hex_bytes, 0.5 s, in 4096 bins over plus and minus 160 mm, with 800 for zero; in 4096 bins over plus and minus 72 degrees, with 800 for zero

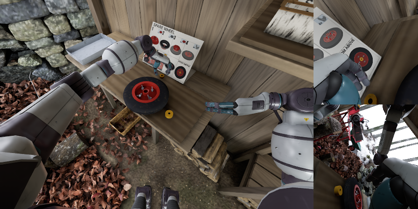R 293 477 315, -46 69 56, -89 -30 -35, 119, tips 21 -14 152, 30 128 154, 6 130 154. L 39 613 693, 0 100 1, -98 0 -21, 56, tips 21 -20 153, 33 -96 154, 9 -96 154. Base. Head 5 56. Camera 1527, 0 83 56, 100 0 0

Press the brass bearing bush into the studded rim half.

8008008008008008000008008008008008008008008008007F77F68878008008009A67FF7B67FE7FA8387FF8018437FF800800800800800
